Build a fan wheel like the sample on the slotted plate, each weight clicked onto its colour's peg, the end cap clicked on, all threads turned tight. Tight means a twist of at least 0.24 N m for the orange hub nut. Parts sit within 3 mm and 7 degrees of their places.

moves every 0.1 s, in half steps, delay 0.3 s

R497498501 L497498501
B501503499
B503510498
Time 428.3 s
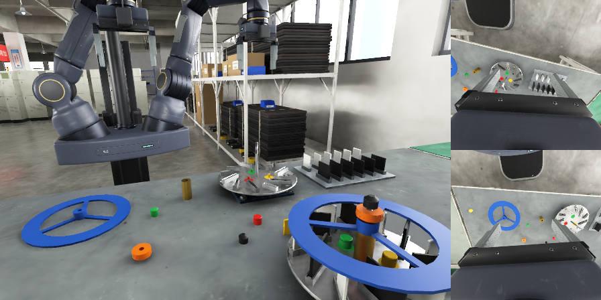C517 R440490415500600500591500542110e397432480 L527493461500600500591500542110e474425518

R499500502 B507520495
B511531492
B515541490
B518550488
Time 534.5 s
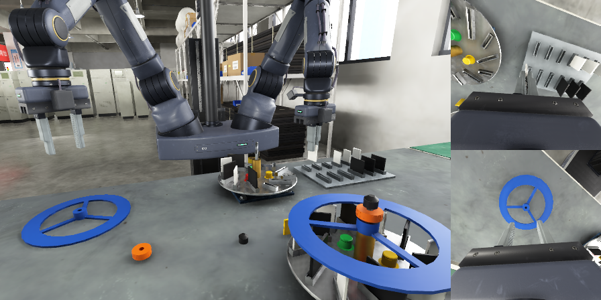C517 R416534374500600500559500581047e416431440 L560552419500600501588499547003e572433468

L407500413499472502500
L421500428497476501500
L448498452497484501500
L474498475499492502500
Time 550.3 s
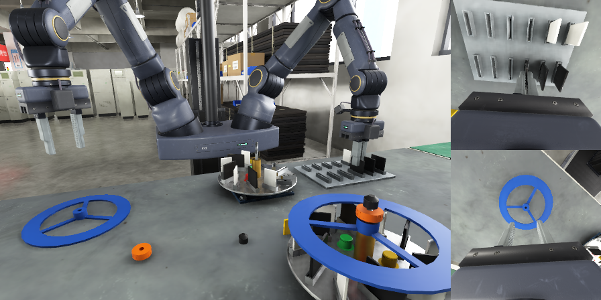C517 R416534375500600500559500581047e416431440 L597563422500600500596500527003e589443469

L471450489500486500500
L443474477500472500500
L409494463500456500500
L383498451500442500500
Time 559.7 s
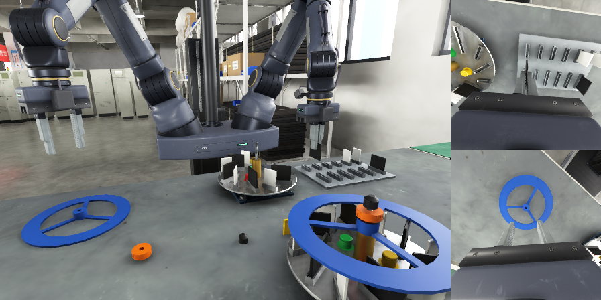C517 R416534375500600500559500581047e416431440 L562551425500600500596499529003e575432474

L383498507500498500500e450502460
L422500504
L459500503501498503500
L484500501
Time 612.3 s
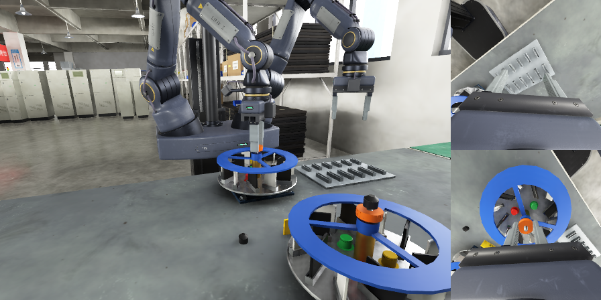C517 R521546408500600500551500586029e467434431 L599534446500600500593500462077e573427502

R496498502500620500500
R496498502500616500500
R496498502499618502500
R496498502500618500500
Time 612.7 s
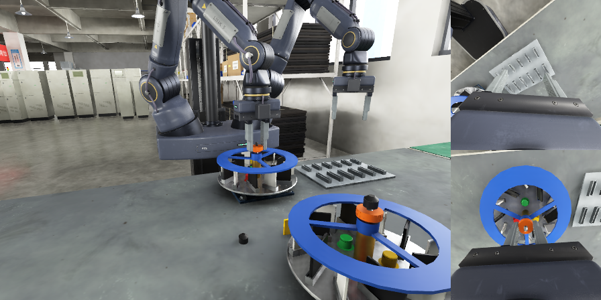C517 R521546408500600500598500519029e472433438 L599534446500600500592500462077e573427502

R496498502500616500500
R497498501500616500500
R499498502500620500500
R499498502500618500500
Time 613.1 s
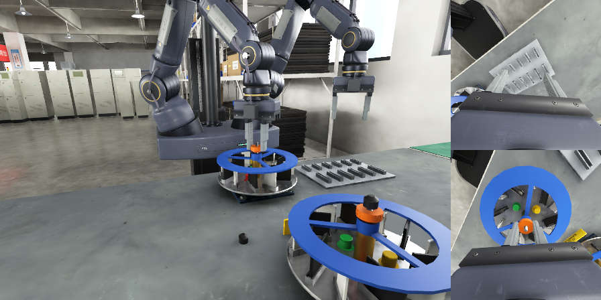C517 R520546408500600500580499440029e478432445 L599534446500600500593500462077e573427502

R499498502500620500500
R497498501500616500500
R497498501500618500500
R497498501500608500500e542524544
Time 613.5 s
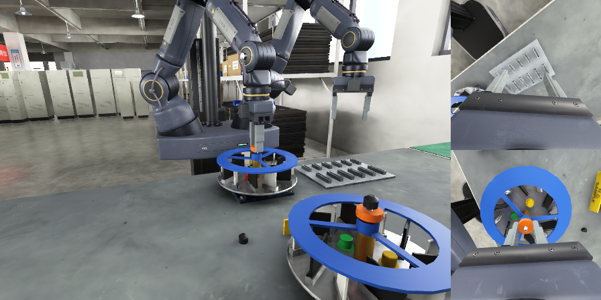C517 R520546408500600500509500400029e485434453 L599534446500600500593500462077e573427502

R497498501500572500500
R497498501500530500500
hold
hold
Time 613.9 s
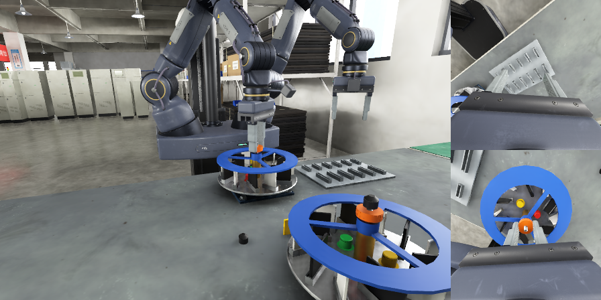C517 R520546408500600500435500424029e493437462 L599534446500600500593500462077e573427502

R497498501500498500510e507504505
R497498501500496500500e509506508
R497498501500494500500e510506510
R499500502500488500500e507504505
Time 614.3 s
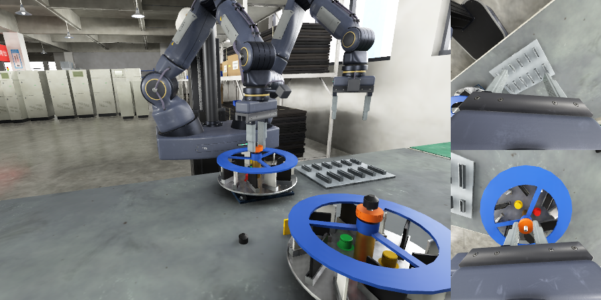C517 R520546408500600500425500433029e495438464 L599534446500600500593500462077e573427502

R499500502500452500500
R497500501500412500500
R497498501500388500500
R496498502500384500500
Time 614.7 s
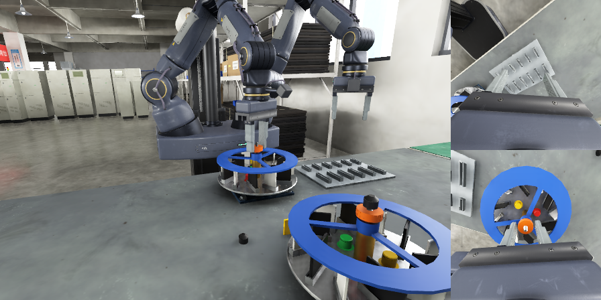C517 R521546408500600500428500430039e497439465 L599534446500600500592500462077e573427502

R498498503500382500500
R498498503500384500500
R497498501500384500500
R497498501500384500500
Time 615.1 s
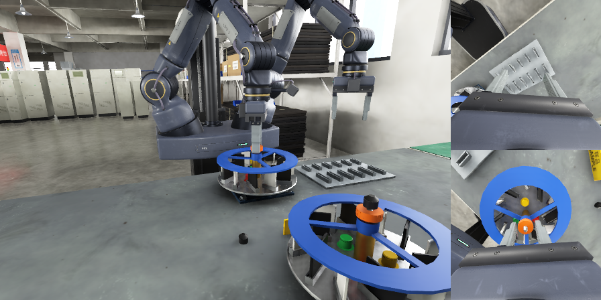C517 R520546408500600500490500401039e490436459 L599534446500600500592500462077e573427502

R497500501500384500500
R499500502502384501500
R499500502502384501500
R499498502501382498500
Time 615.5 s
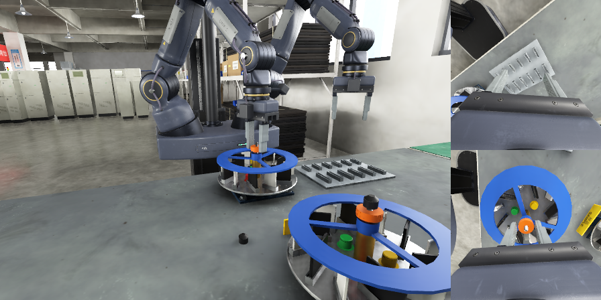C517 R520546408500600499566500425039e483433451 L599534446500600500593500462077e573427502

R497498501501384498500
R497498501500384500500
R497498501500386500500
R498500503500384500500
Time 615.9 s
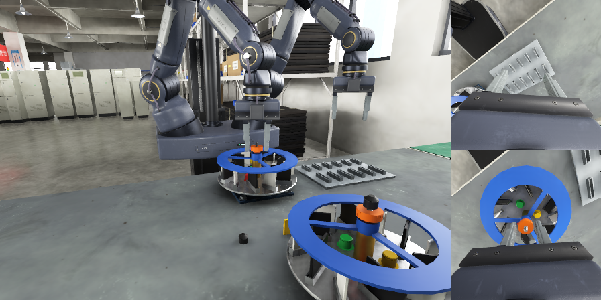C517 R521546408500600500600500507039e475432440 L599534446500600500593500462077e573427502

R496500502500384500500
R497498501500386500500
R497498501500386500500
R499498502500386500500
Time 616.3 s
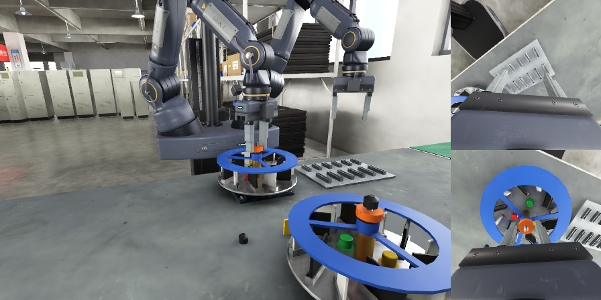C517 R520546408500600500571500571039e470433435 L599534446500600500593500462077e573427502

R499500502500382500500
R497500501500384500500e482512473
R497500501500384500500
R498498503500386500500
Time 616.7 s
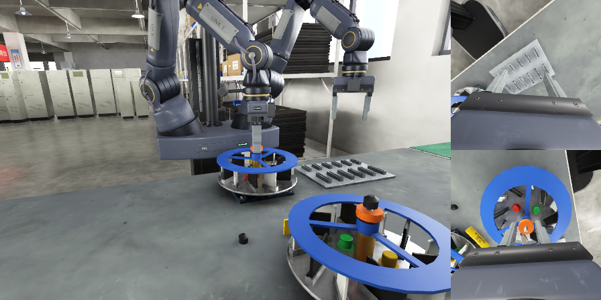C517 R520546408500600500498500600039e465435428 L599534446500600500593500462077e573427502

R499498502500386500500
R499498502500384500500
R497500501500382500500
R497500501500384500500
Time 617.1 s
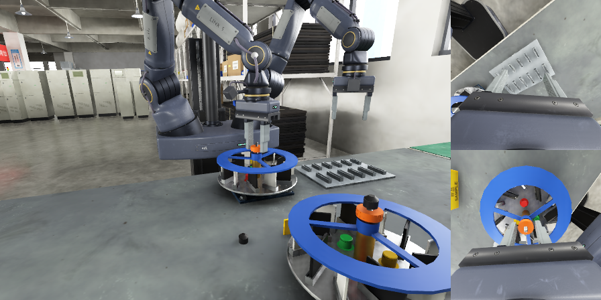C517 R520546408500600500425500566039e461438422 L599534446500600500593500462077e573427502

R497500501500384500500
R499498502500384500500
R498500503500382500500
R499500502500392500461e481532467
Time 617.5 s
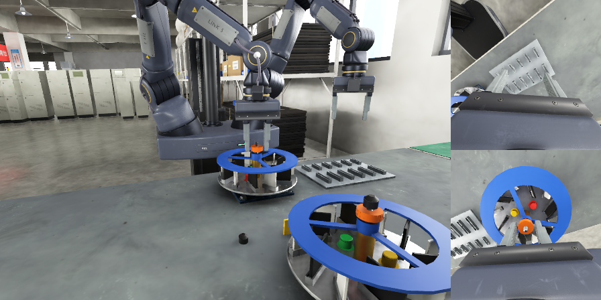C517 R520546408500600500402500481039e456443415 L599534446500600500593500462077e573427502

R499500502500426500500
R497498501500470500500
R499498502500490500500
R497498501500504500500
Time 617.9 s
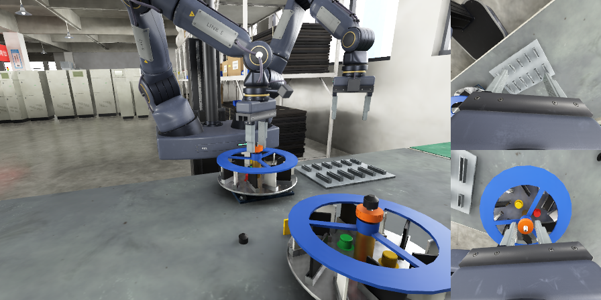C517 R520546408500600500438500422039e453447410 L599534446500600500593500462077e573427502

R497498501500544500500
R497498501500588500500
R497498501500614500500
R497498501500622500500
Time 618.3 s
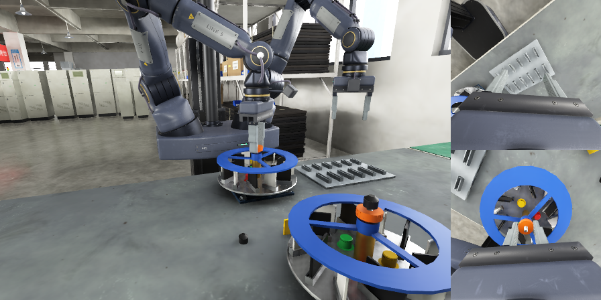C517 R521546408500600500447500415031e453448409 L599534446500600500593500462077e573427502

R497498501498618499500
R497498501498618499500
R497498501500618500500
R497498501500620500500
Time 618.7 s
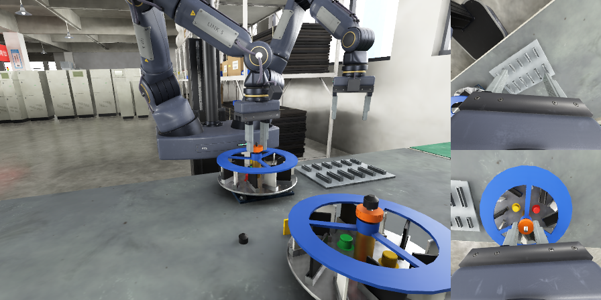C517 R521546408500600500406500467031e455445413 L599534446500600500593500462077e573427502

R497498501498620499500
R497498501498618499500
R497498501500618500500
R497498501500618500500
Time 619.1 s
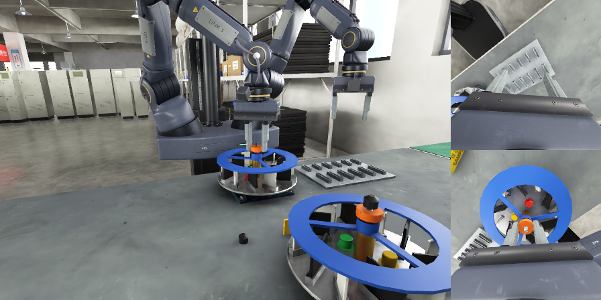C517 R521546408500600500418500557031e460439421 L599534446500600500593500462077e573427502

R497498501499618502500
R497498501499620502500
R497498501497618501500
R497498501498616499500
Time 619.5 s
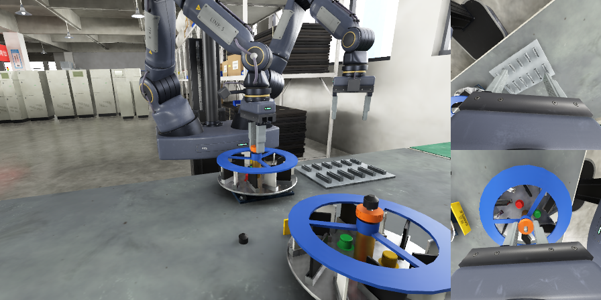C517 R521547408500600500476500597031e463437425 L599534446500600500593500462077e573427502

R497498501500618500500
R497498501499618502500
R497498501499620502500
R497498501498618499500
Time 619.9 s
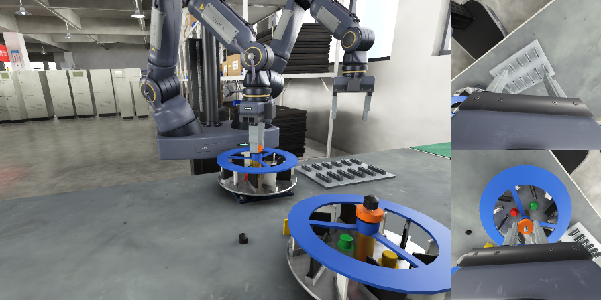C517 R521547408500600500564500576031e470434434 L599534446500600500593500462077e573427502

R497498501497616501500
R497498501499618502500
R497498501500616500500
R497498501500618500500
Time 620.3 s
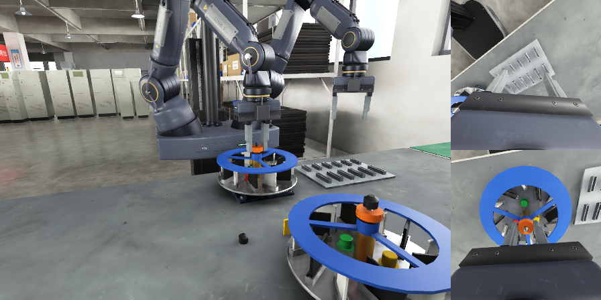C517 R521547408500600500599500514031e474433439 L599534446500600500593500462077e573427502

R497498501500620500500
R497498501500620500500
R497498501499618502500
R497498501499618502500
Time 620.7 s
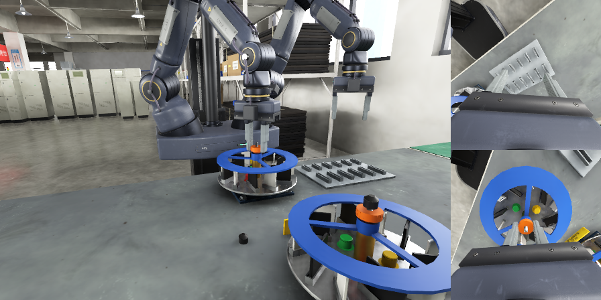C517 R521547408500600500570500428031e482433449 L599534446500600500593500462077e573427502

R497498501500616500500
R497498501500618500500
R497498501500612500500
R497498501500602500500e542526544
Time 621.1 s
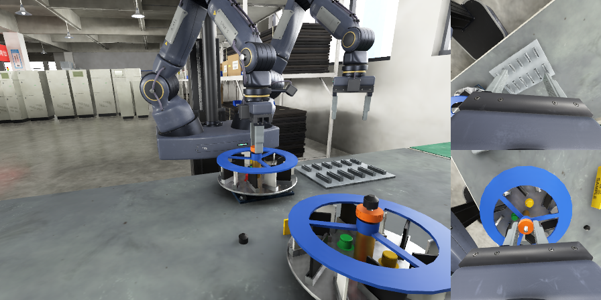C517 R521547408500600500505500400031e487434455 L599534446500600500593500462077e573427502

R497496501500564500500
R497496501500528500500
hold
hold
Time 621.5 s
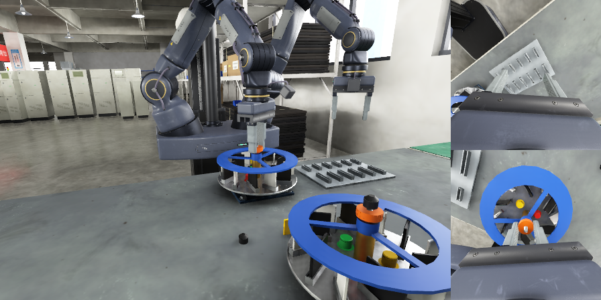C517 R521547408500600500432500426031e495438463 L599534446500600500593500462077e573427502

R497496501500498500510
R497496501500496500508
R497496501500494500500
R497496501500486500500
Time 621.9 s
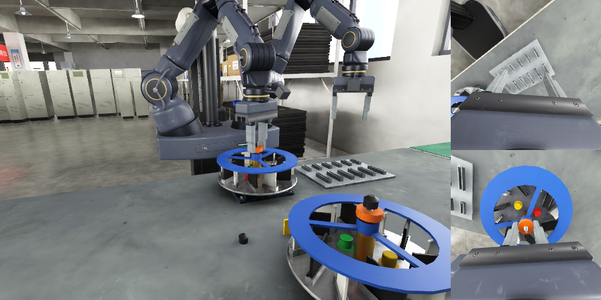C517 R521547408500600500424500435031e497440465 L599534446500600500593500462077e573427502

R496498502500450500500
R498500503500412500500
R498500503500388500500
R499500502500384500500
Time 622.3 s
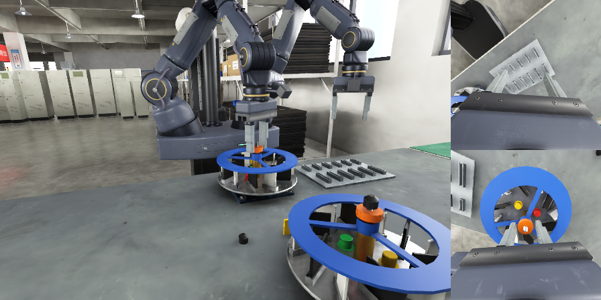C517 R520546408500600500435500424039e495439464 L599534446500600500593500462077e573427502

R497500501500382500500
R497498501500382500500
R497498501500384500500
R498498503500386500500
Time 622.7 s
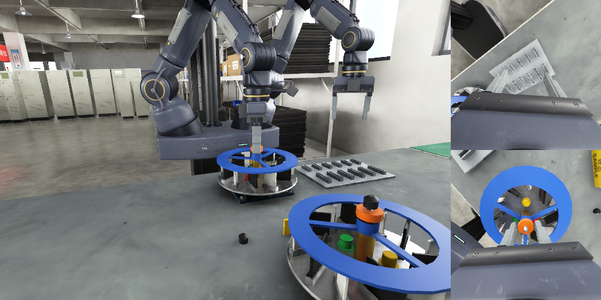C517 R521547408500600500498500400039e490436458 L599534446500600500592500462077e573427502

R498498503500386500500
R499498502500384500500
R497500501500384500500
R497500501502382501500
